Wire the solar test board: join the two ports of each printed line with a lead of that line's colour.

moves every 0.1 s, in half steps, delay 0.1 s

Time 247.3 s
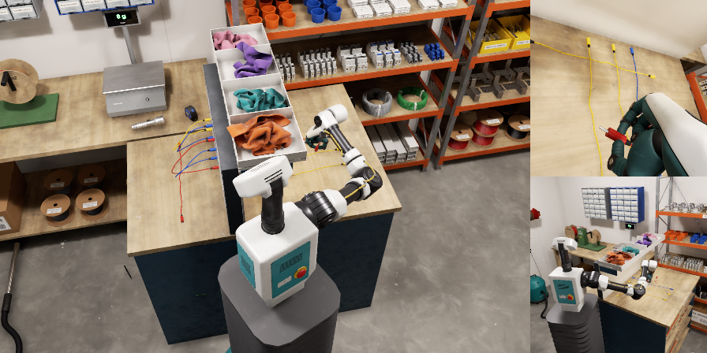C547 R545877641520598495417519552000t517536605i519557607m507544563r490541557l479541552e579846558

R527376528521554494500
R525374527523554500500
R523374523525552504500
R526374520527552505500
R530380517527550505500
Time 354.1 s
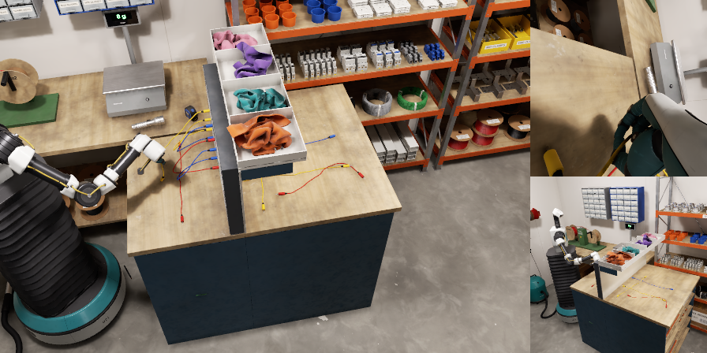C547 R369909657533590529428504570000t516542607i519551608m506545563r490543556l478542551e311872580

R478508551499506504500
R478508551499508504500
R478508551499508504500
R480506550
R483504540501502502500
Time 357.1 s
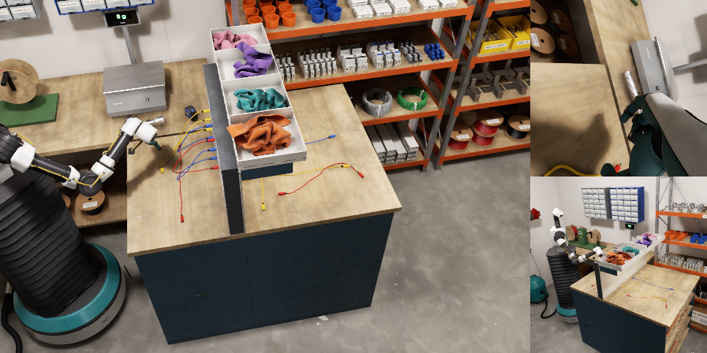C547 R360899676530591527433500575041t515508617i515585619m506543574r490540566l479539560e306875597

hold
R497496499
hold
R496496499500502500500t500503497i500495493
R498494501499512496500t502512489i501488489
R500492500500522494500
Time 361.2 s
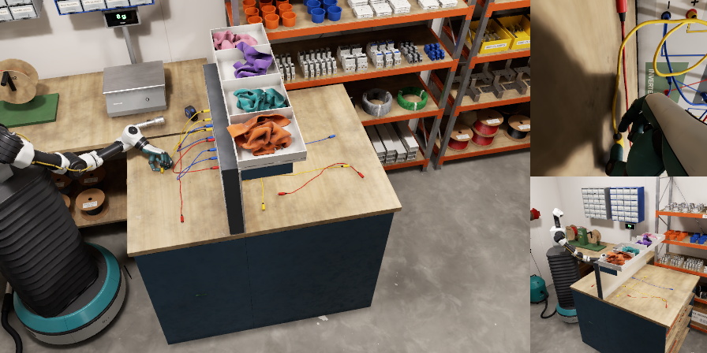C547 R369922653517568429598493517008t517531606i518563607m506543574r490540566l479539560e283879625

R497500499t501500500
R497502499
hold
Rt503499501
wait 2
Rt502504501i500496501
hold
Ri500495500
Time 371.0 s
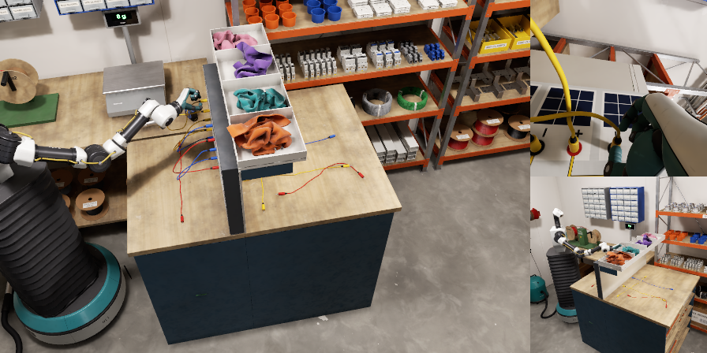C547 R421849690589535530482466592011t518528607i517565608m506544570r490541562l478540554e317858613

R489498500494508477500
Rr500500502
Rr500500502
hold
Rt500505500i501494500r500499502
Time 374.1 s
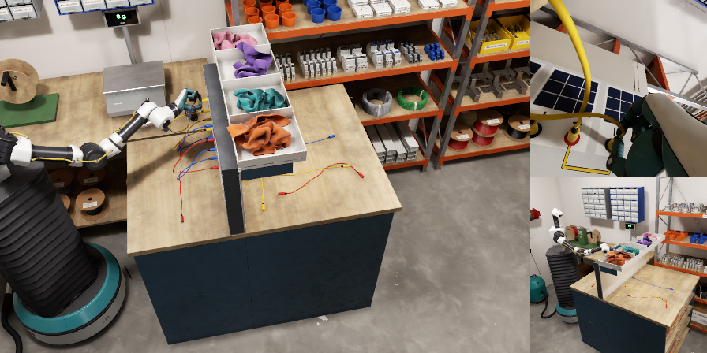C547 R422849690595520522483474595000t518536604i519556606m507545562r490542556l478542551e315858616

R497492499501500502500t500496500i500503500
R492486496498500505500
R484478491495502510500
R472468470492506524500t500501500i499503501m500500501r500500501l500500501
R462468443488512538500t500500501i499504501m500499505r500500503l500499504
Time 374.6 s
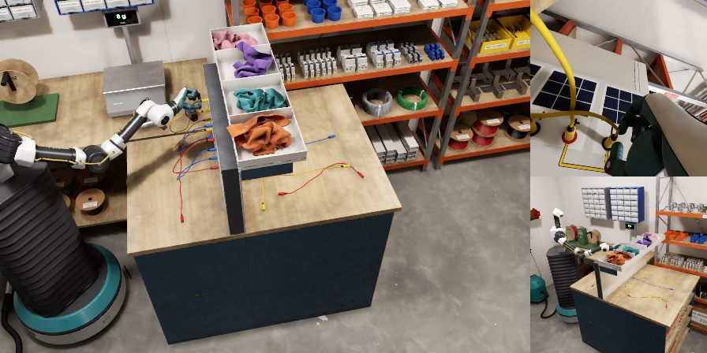C547 R421847689594527521486475596005t518532604i519559606m507545562r490542556l478542551e315860615

R462480412487520547500t500499502m500498507r500499503l500499503
R462502390486526550500t499498502i499503501m500498508r500498507l501498505
R468522382487530545500m500500506r500499505l500499503
R472532382488532538500m500501504r500500504l500500503
R475540384488534532500m500501503r500500502l500500502
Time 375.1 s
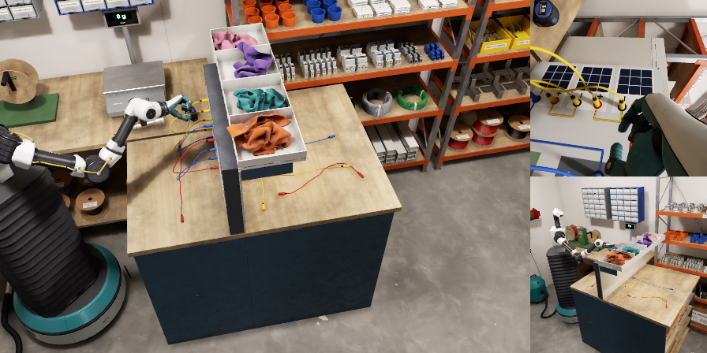C547 R411848662578563498514486598007t518531606i518563607m507543572r490540563l478540557e317862603

R478546387489536528500r500500502
R481552388491536522500l501500501
R480556386492536520500l501500501
R481558388492538518500
R484562391492540513500
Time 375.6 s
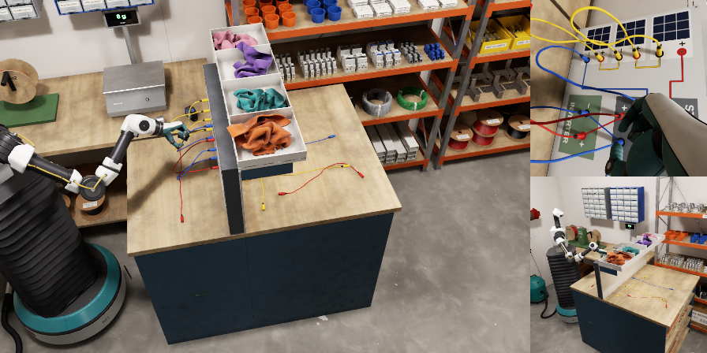C547 R406863631557576471546500589008t517531606i518564607m507544574r490540566l479540559e318864580

R486568397493540509500l500499501
R484572397492542507500
R485576401493542505500
R486582403494544500500
R486590409494546494500
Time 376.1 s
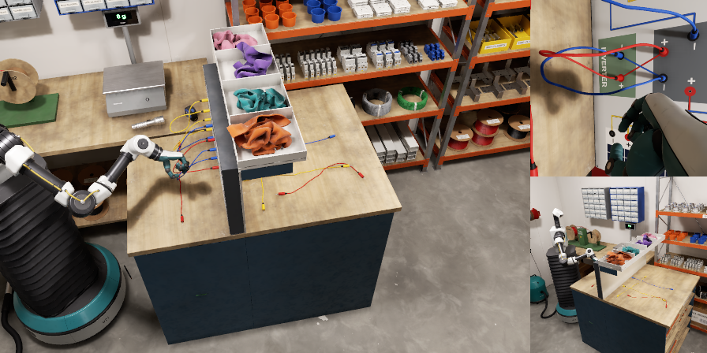C547 R402883603537577448575509566008t517531606i518564607m507544574r490540566l478539560e314861558

R489592417494548489500
R488600426494552483500
R490598438492552477500
R493576464492542479500
R495546487496528482500
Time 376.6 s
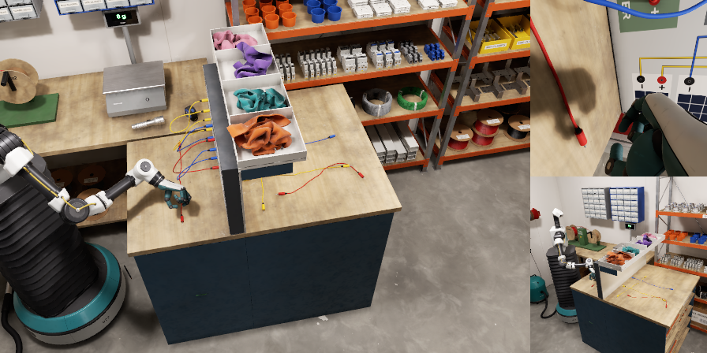C547 R399908583519571432596499527008t517531606i518564607m507544574r490540566l478539560e304872558

R497518499498514488500
hold
hold
hold
hold
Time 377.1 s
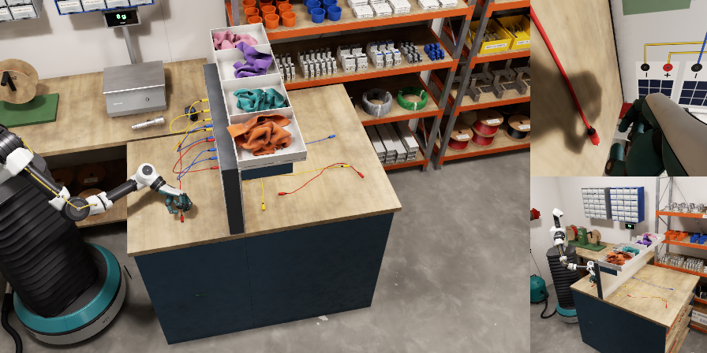C547 R399912582518569429598493518008t517531606i518564607m507544574r490540566l478539560e301877565

hold
R499496503
R499496504
hold
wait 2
R498506501
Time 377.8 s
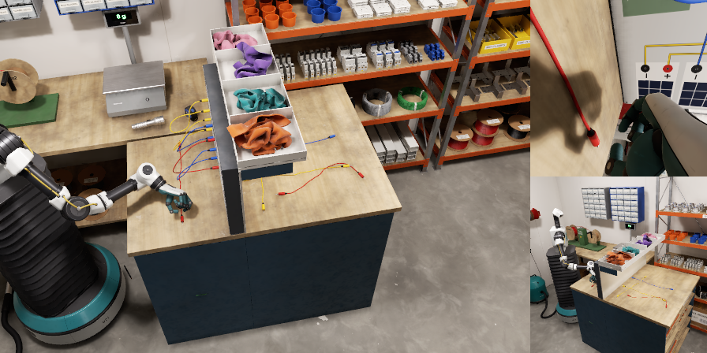C547 R399912582518569429598493518008t517531606i518564607m507544574r490540566l478539560e301877565

R498516501
R498522501
R498524501498502501500
R498528501
R498528501
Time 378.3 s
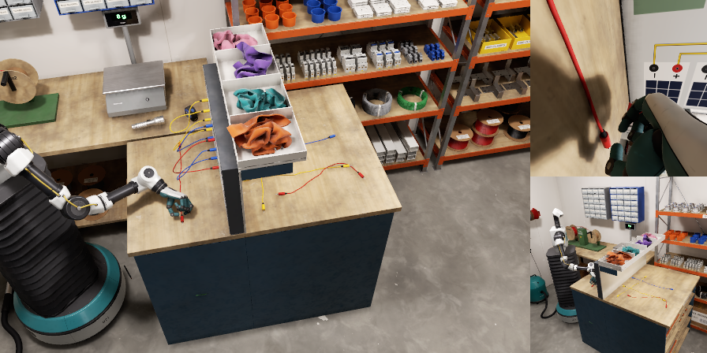C547 R399917582517568429598494517008t517531606i518564607m507544574r490540566l478539560e300878568

R498520501
R498512501
hold
hold
Rt501499501
R497498499
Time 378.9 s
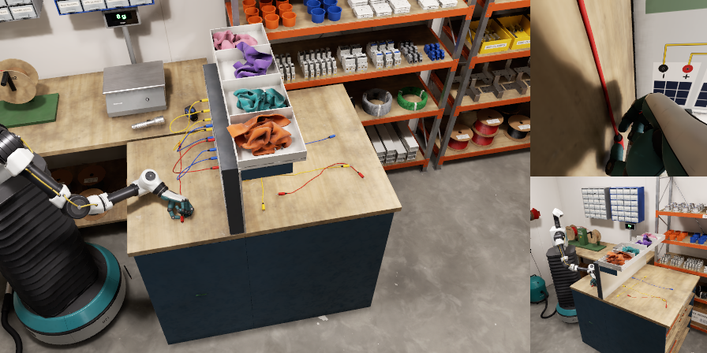C547 R399922582517568429598494517008t517531606i518564607m507544574r490540566l478539560e300880570

hold
R497500499
R497502499
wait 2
Rt501504501i500496500
hold
Ri501495501
Ri500495500
Rt501497500i500499500
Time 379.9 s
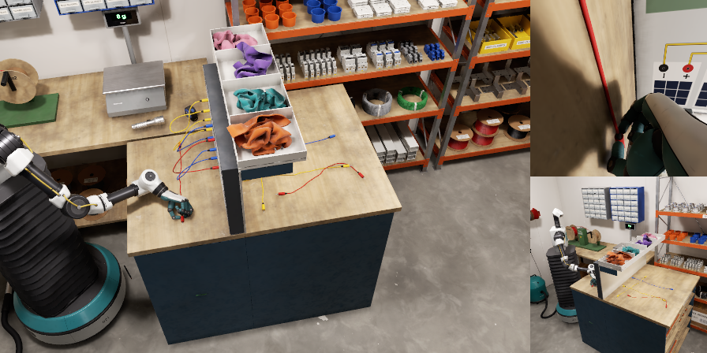C547 R399922582517568429598494517003t516534606i518560608m507544574r490540566l478539560e300880570

Rt502507496i502492495m500500498r500500499l501501499
Rt503517489i504483488m500500497r500500497l501500497
Rt504524485i505478484m500500497
R494500502m500500497r500500497l501500497
R485492499t504525484i505476483m500500497r500500497l501501497
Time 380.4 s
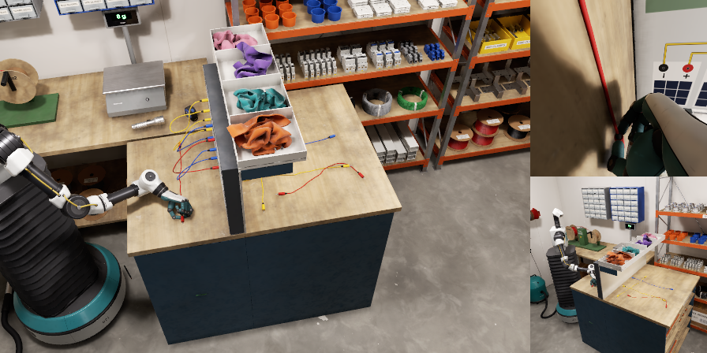C547 R399922582517568429598494517001t517535605i518559607m507544572r490540563l479539557e300880570

R473480495m500500497
R455448493t504523484i505477483m500500497r500500497l500500498
R444416493498498501500t504520487i504481486m500500497r500501497l500500498
R458388501497494503500t503516490i503485489m500500497l500500498
R484376508496492506500m500500497r500501497l500501498
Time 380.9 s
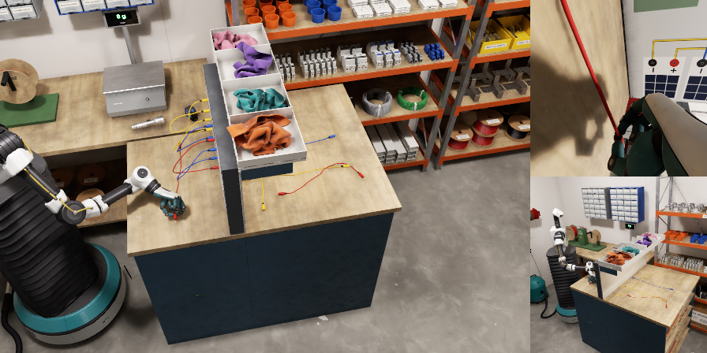C547 R391913581517568429598494518001t517535606i519558608m507544567r490540559l479540554e297878559

R512370515495490508500t502518488i504483488m500500497l500501498
R528374519493488511500t502521486i504481486m500501498r500501498
R540376522491486512500m500501498l500501499
R542378523491486512500t501516490i503485490m500501498r500501499l500501499
R544376522491482512500t501512493i502488493
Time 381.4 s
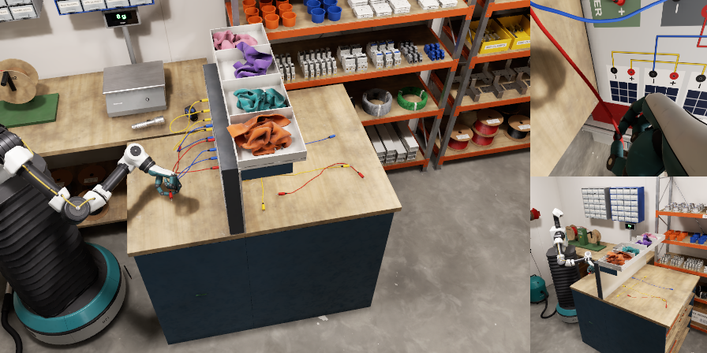C547 R393885583519566427596501527001t518535607i519558608m507545563r490542556l478541551e310864554

R544380520491478512500t501515491i502486491r499501499
R543380518490474512500t502517490i502484489m500500501
R538380518489470510500t502519488i502481487
R533378516487466511500t503522486i503479485r500501500
R528374511483462511500t504524483i505477482
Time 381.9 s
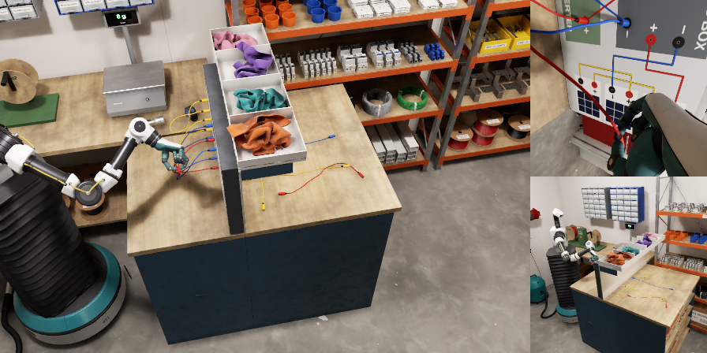C547 R406851589528562427587516546002t517535606i519558608m507545562r490543555l478542550e322854566

R520374508479456508500t504525482i505476480
R512380504479452506500
R504388499476452504500i506476481
R494404496475456503500
R490422497478462499500
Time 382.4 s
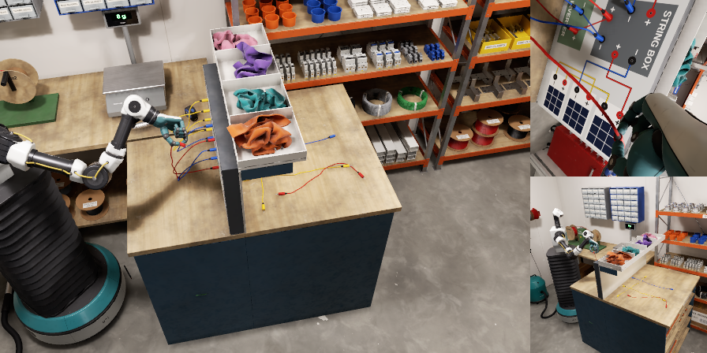C547 R413820591551552432562532571001t517535606i519558609m507545562r490543555l478542550e331841577

R489438500480466499500t504521485i505479484
R490454502484472497500t503517488i504482487m500501498r500501499l500501499
R492466501487480498500t503513492i503486491
R492476503490486497500t502511493i503488492m500500499
R493484505493488498500m500499501l500500501
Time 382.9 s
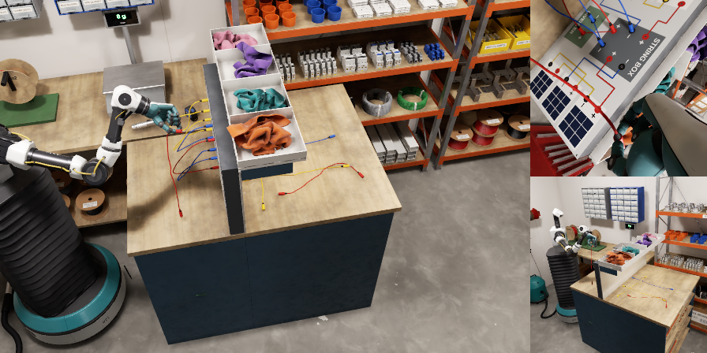C547 R412805591570541441541544580002t517535606i518558609m507546561r490544555l478543550e332835576

R493488505493490498500
R493490505493492498500t502511495r500499501l501499501
R494496506496494499500
R493502511498494501500
R491516527501494502500
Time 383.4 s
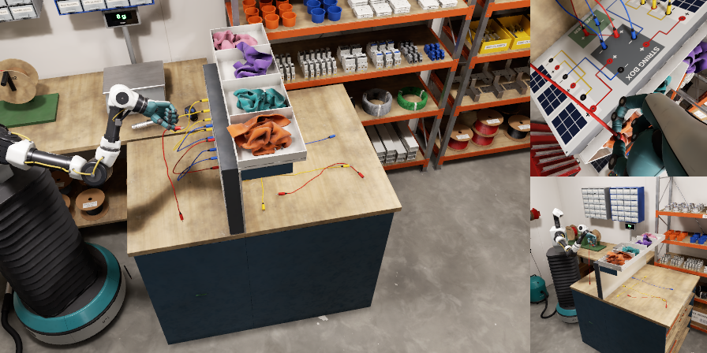C547 R411803592575537445535549580000t516536605i527556607m507545562r490543556l478542550e332835574

R488530543503494501500
R487540558505492502500t505510495i495489493
R488542566508490504500
R487538575510488505500
R488536583513484506500i503489493m500500501
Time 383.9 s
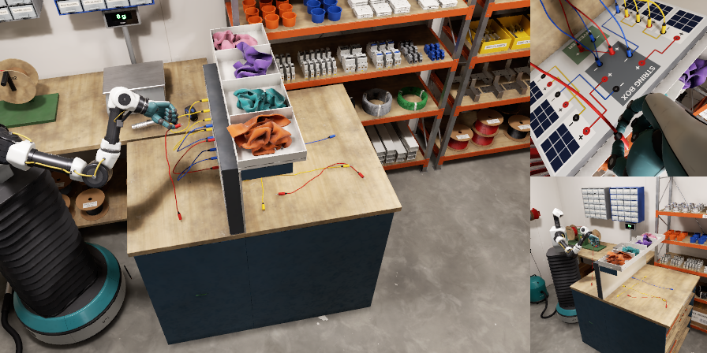C547 R409811602578539451529547583001t517536605i520558608m507545562r490543556l478542551e331840577

R491526597520478508500
R496518606526474512500
R504520611535470515500
R512530609542468515500i497489493
R522552594544472516500t502514493i497486490
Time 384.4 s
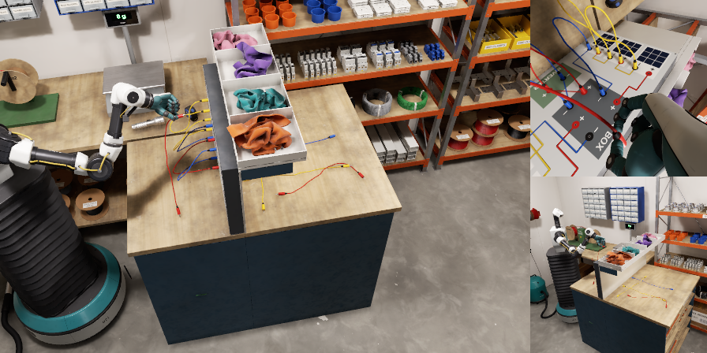C547 R408820631581554477506530595000t519535605i524557607m507545563r490543556l478542551e329845591

R529572579547476517500t503516492i497484489
R540584564549480518500t504519490i498482487
R550580550552484519500t504521487i502480485
R549550529542490515500t504524484i505479484
R539522514529494511500t503524483i506478483
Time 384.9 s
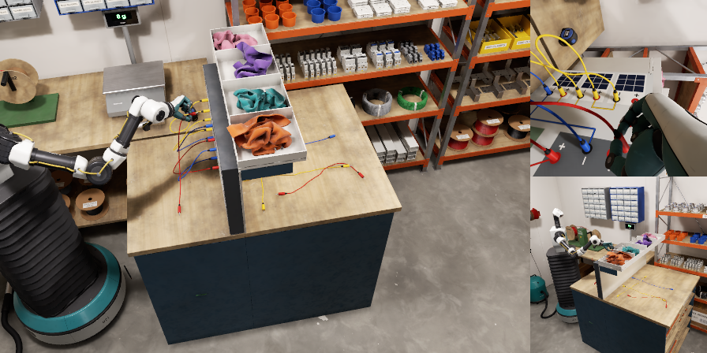C547 R415837652573567515486493599001t520535606i519557607m507545563r490543556l478542551e328848587

R520500503t502524484
R504496499504500501500t501522486i505479485
R495496498502500499500t500518489i504483488m500500499r500501499
Rt499514492i503486491m500501498r500501498l500501499
R497496499t498510495i502490494
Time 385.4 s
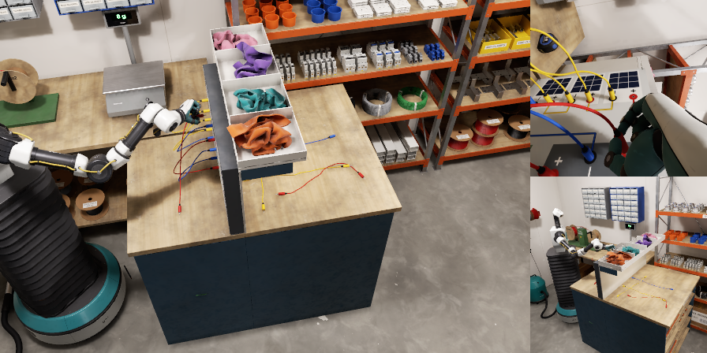C547 R422843655567568530483474595000t521536606i518557607m507545563r490543556l478542551e329846588

Rt499510495r499500500
Rm500499501l500500501
hold
R497496499499496503500
R497498499498492505500
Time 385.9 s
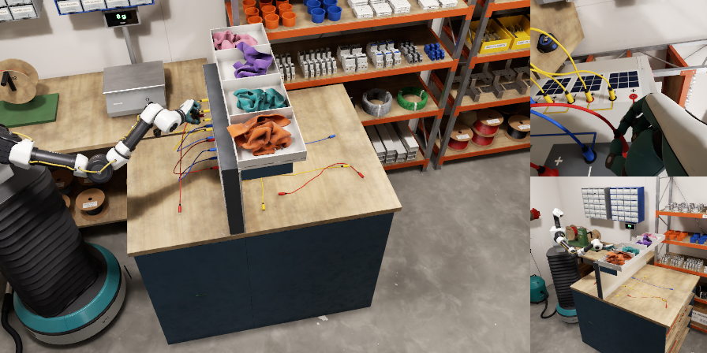C547 R423843655567568530483474595001t520536606i518558608m507545562r489544555l478543550e329846588

R497500499497486510500
R500500500496484512500
R500498500496484512500
R498498501498486511500
R497500499497486510500
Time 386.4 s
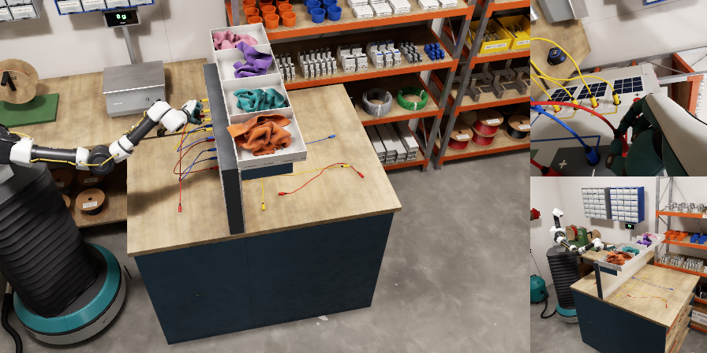C547 R423844656557574536474475593001t520536606i518558608m507545562r489544555l477543550e332838594

R497500499495486510500
R496498499497488510500t499510494i502489493l501499500
Rt499512493i503487492
Rt499510495i503489493
R493496498
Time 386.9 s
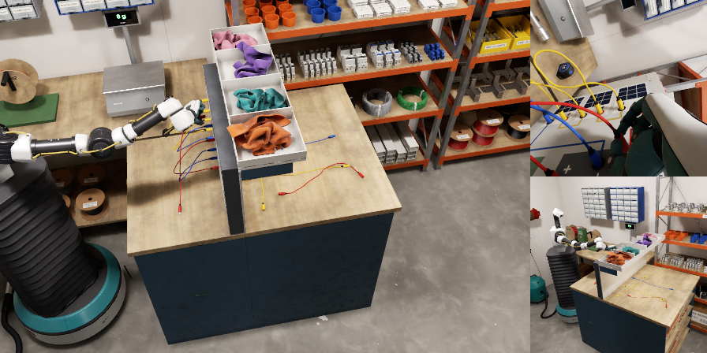C547 R423845656547579540467474591001t519535606i518558608m507545562r489544555l478542550e334824601

hold
Ri497489493
hold
hold
hold
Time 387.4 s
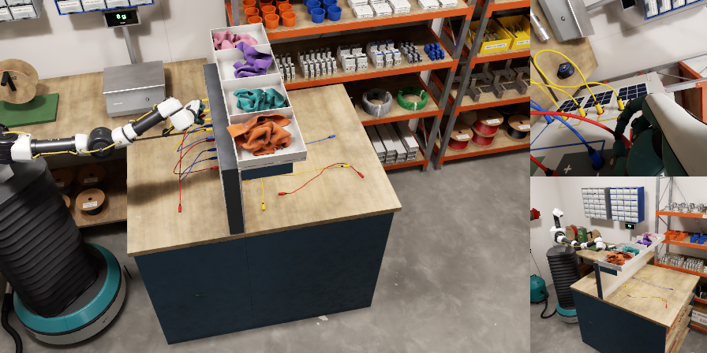C547 R423845656547579539467474591000t516536605i520557608m507545562r489544555l478542550e334824601

hold
hold
R493498498499508503500
R491498499498516507500
R491498499499520509500
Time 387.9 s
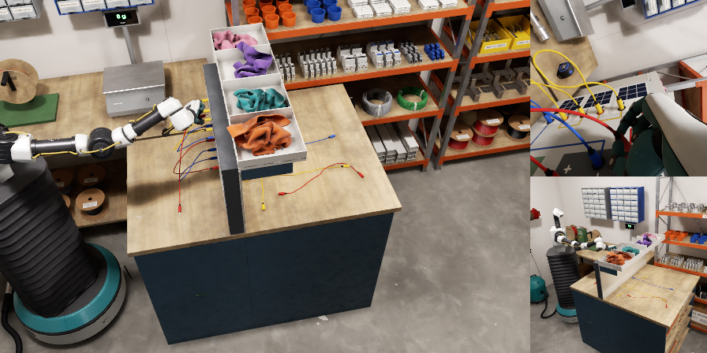C547 R423845656548579538469474592001t517535606i519557608m507545562r489544555l478542550e334826601

R494496500499518509500
R494498500499512504500
hold
hold
R495494498500500500500
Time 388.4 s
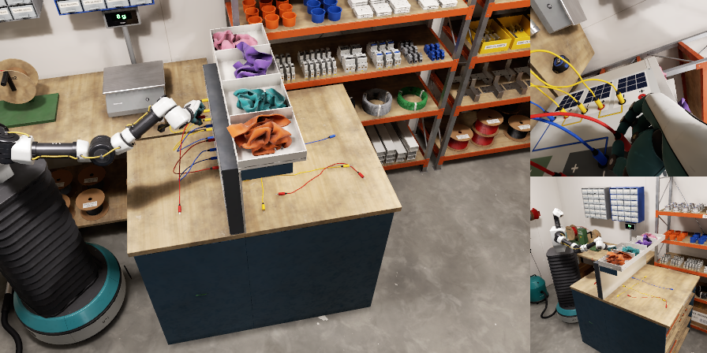C547 R423846656547582532482474595001t517535606i519557608m507545562r489544555l478542550e333832599

R497494499
R504496501500502500500
R511496502
R516496503498502501500
R511494502
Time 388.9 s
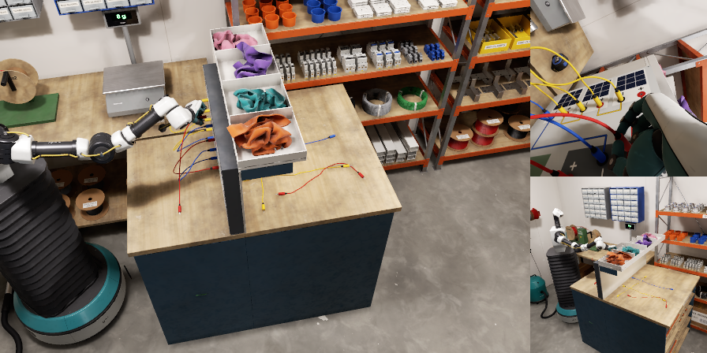C547 R424846656548582531483474595001t517535606i519557608m507545562r489544555l478542550e333829601

R503494501500500500500t503512494i503488492
Rt502515492i503485490
Rt502517491i504483489
Rt502519489i504481487
Rt503523485i505478483
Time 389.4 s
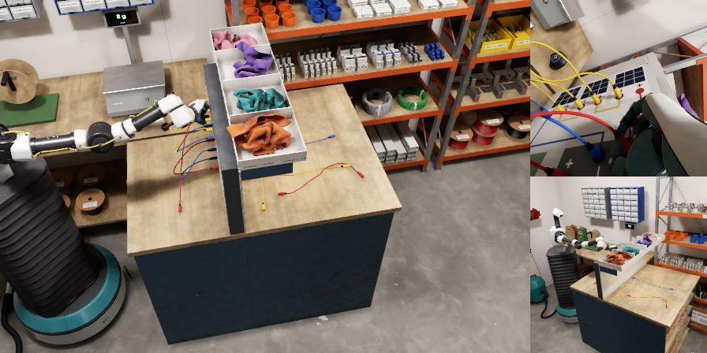C547 R427845656547583531483474595000t518536605i519557607m507545562r489544555l478542550e334821604

Rt503524484i505478482
R495494498500498500500
R495492498t503523485
R495488498501498497500
Re501464502
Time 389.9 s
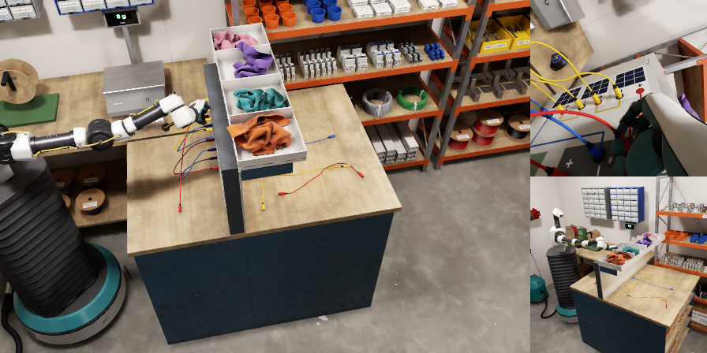C547 R427845656546583531482474595000t519536605i519557607m507545562r489544555l478542550e334817605

Re501456502
Re499454504
Re499454504
Re499454504
Re499454504
Re499454504
Re499454504
R497494497e499456504
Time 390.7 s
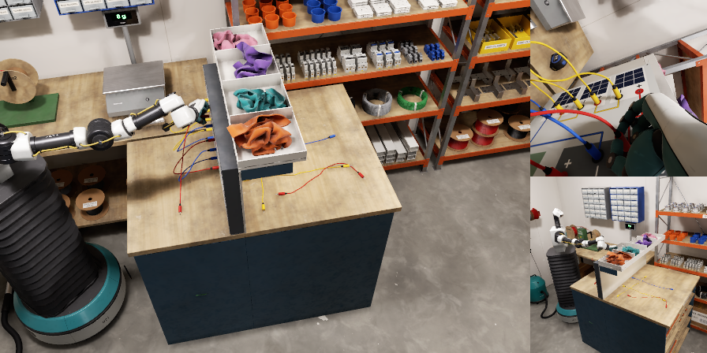C547 R427845656547582532481474595000t519536605i519557607m507545562r489544555l478542550e334817605

hold
hold
hold
hold
hold
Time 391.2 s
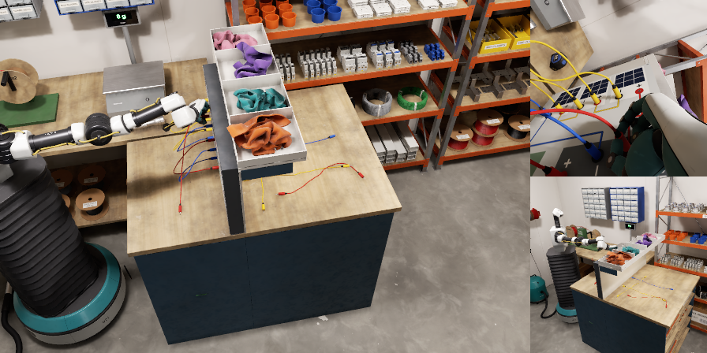C547 R428845656547582532481474595000t519536605i519557607m507545562r489544555l478542550e334812606

hold
hold
R492492496499500498500e501512497
R492492496499498498500e502518493
Re501506496
Rt501522486i505477482
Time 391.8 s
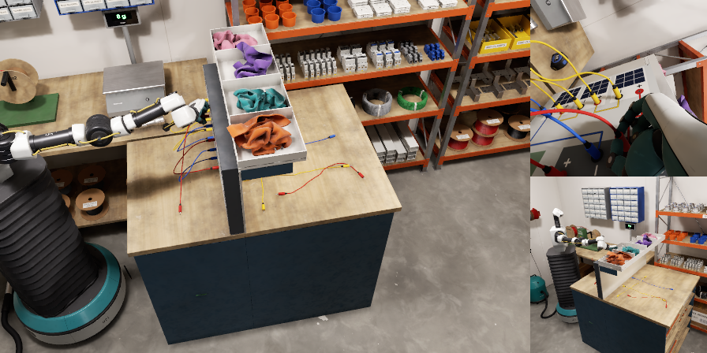C547 R428845656547582532480475595000t519536605i519557607m507545562r489544555l478542550e334813606

R491492499
hold
hold
hold
R491494499
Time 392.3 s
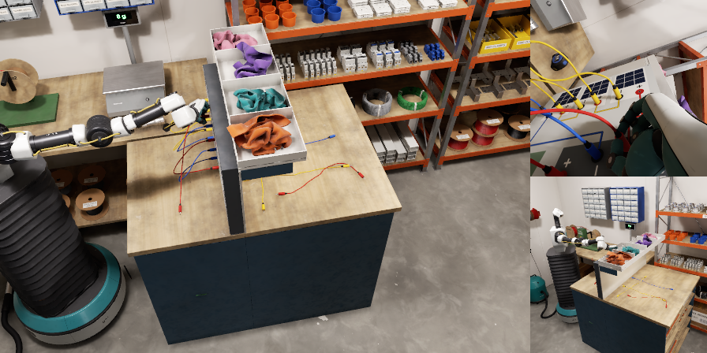C547 R428845656547582532480475595000t519536605i519557607m507545562r489544555l478542550e334814606

hold
R491494499500498500500
R489494500
hold
hold
